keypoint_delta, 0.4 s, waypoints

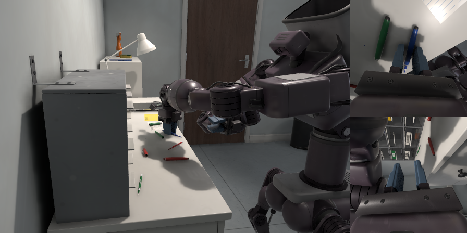R 145 284 922, -89 10 -44, -2 96 26, 26. L -14 376 1111, 0 100 0, 73 0 68, 21. Camera 392, 1 27 96, 100 -2 0

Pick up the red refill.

R499499501502500498501500498 L509464455508500484492500511
